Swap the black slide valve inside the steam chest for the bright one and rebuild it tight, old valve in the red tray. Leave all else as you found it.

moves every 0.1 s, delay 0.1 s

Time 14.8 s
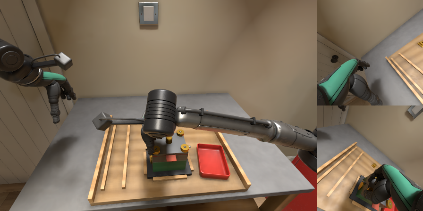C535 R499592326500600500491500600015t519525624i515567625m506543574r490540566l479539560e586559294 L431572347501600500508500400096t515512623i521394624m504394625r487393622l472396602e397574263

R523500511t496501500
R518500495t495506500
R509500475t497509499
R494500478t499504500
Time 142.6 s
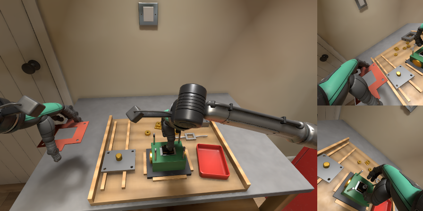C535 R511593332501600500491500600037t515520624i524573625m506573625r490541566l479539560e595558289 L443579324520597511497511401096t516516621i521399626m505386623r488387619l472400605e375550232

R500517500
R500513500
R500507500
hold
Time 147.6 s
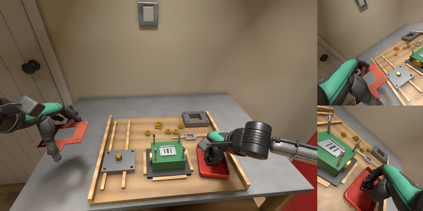C535 R548614333501600500491500600016t515530624i524561626m507563626r490543556l478541551e621555261 L443579324520597511497511401096t516516621i521400626m505386623r488387619l472400605e375550232

Rt500499500i500501500m500501500
Rt500499500i500502500m500502500
Rt500499500i500502500m500503500
Rt500498500i500503500m500503500
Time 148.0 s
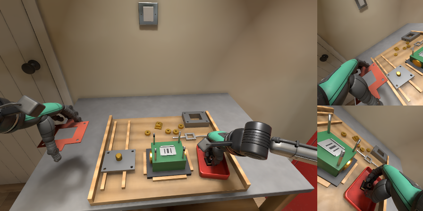C535 R548614332501600500491500600019t515528624i524562625m507564626r490543556l478541551e621555261 L443579324520597511497511401096t516516621i521400626m505386623r488387619l472400605e375550232

Rt500495500i500506500m500506500r500499501l500499501
Rr500497503
Rt501498500m500503499r500498506l501498505
Rm500500499r500500505l501499504
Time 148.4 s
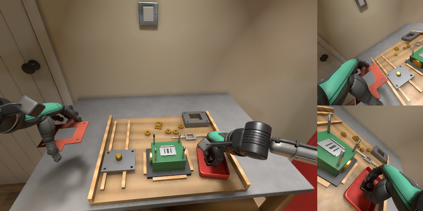C535 R548614332501600500491500600030t515524624i524568625m507570626r490540559l478540553e621555261 L443579324520597511497511401096t516516621i521400626m505386623r488387619l472400605e375550232

Rr500500504
Rl500500504
Rr500500502
Rr500500502l501499502
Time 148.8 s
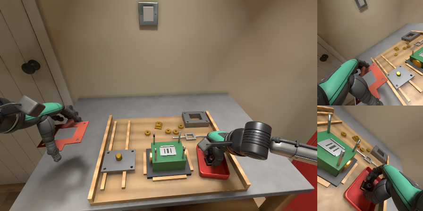C535 R548614332501600500491500600029t515524624i524569625m507569625r490540563l478539558e621555261 L443579324520597511497511401096t516516621i521400626m505386623r488387619l472400605e375550232

Rr500500502l501500501
Rr500500502
R500495499l500500501
R501491499t500503500i500497500m500497500
Rt500505500i500495500m500495500
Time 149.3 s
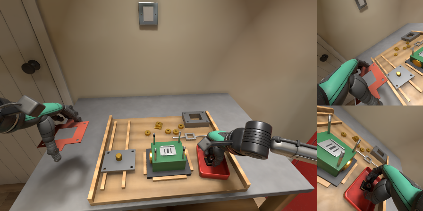C535 R548612332501600500491500600028t515525624i524568625m507569625r490540566l479539560e621555261 L443579324520597511497511401096t516516621i521400626m505386623r488387619l472400605e375550232

R500497500t500505500i500495500m500495500
Rt500505500i500495500m500495500
Rt500504500i500495500m500495500
Rt500504500i500495500m500495500
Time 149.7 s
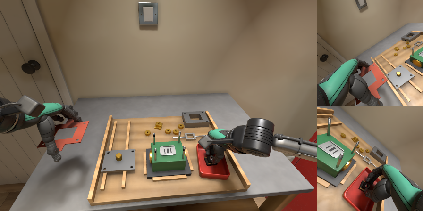C535 R548611332501600500491500600015t515531624i524561626m507562625r490540566l479539560e621555261 L443579324520597511497511401096t516516621i521400626m505386623r488387619l472400605e375550232

Rt500504500i500494500m500495500
Rt500504500i500494500m500495500
Rt499504500i500494500m500495500
Rt499500500i500494500m500500499
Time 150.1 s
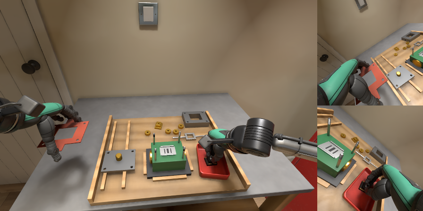C535 R548611332501600500491500600008t515534625i524556626m507558626r490540566l479539560e621555261 L443579324520597511497511401096t516516621i521400626m505386623r488387619l472400605e375550232

Rt500505498i499498499m499497498l500500499
Rt501509497i499498498m499496498r500500497l501500497
Rt502510497
Ri499495498m500497499r500500497l501500497
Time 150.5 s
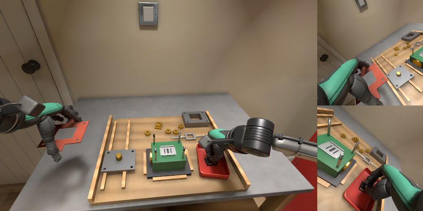C535 R548611332500600500491500600005t515535624i524555626m506555625r490540564l479539558e621555261 L443579324520597511497511401096t516516621i521400626m505386623r488387619l472400605e375550232

Rr500500497l500500497
Rt501505499i499495499m500498500
Rr500501497l500501498
Rm500499500
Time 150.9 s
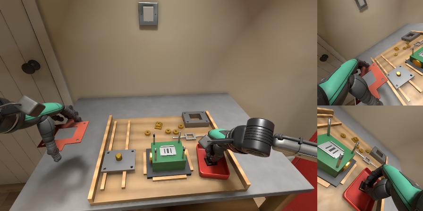C535 R548611332500600500491500600004t515535624i525555626m506555625r490540560l479539554e621555261 L443579324520597511497511401096t516516621i521400626m505386623r488387619l472400605e375550232

R500499500
R500497500
R500494500
R500491500
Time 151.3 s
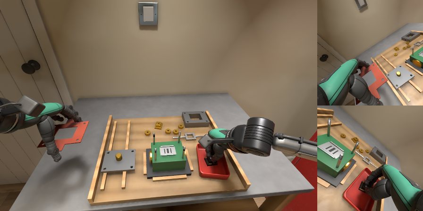C535 R548610332501600500491500600004t515535624i524554626m506555625r490541559l479540554e621554261 L443579324520597511497511401096t516516621i521400626m505386623r488387619l472400605e375550232

R497486503500501500500
R492482508
R481483519500503500500t502506498m500498498
R471487529500506500500
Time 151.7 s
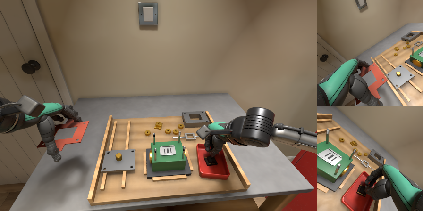C535 R544604336500600500493500600004t515535624i525554626m506555625r490541559l479540554e618555266 L443579324519597511497511401096t516516621i521400626m505386623r488387619l472400605e375550232

R464490535500507500500t502507498i498496498r500501499l500501500
R462491537500508500500m500498500e460507543
R462492537500508500500i498495498l500501499
R462493538501508500500t501507498m500497499
